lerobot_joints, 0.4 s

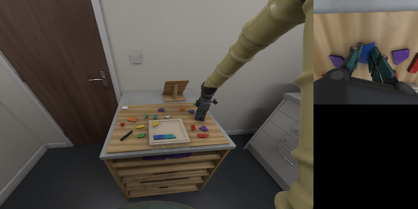R joints 147 6 -4 110 -5 -36 100, 695 -299 31, 0 0 -100, -98 22 0, 26. Torso joints 527. Base. Camera 138 0 532, 82 1 -58, 1 -100 0
{"j1.pos": 147.0, "j2.pos": 5.9, "j3.pos": -4.2, "j4.pos": 110.4, "j5.pos": -4.7, "j6.pos": -36.2, "j7.pos": 99.7, "grip.pos": 23, "t1.pos": 526.9, "forward.pos": 0.0, "left.pos": 0.0, "turn_left.pos": 0.0}

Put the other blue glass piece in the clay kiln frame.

{"j1.pos": 149.0, "j2.pos": 6.6, "j3.pos": -3.6, "j4.pos": 110.3, "j5.pos": -6.2, "j6.pos": -38.3, "j7.pos": 96.5, "grip.pos": 15, "t1.pos": 527.0, "forward.pos": 0.0, "left.pos": 0.0, "turn_left.pos": 0.0}
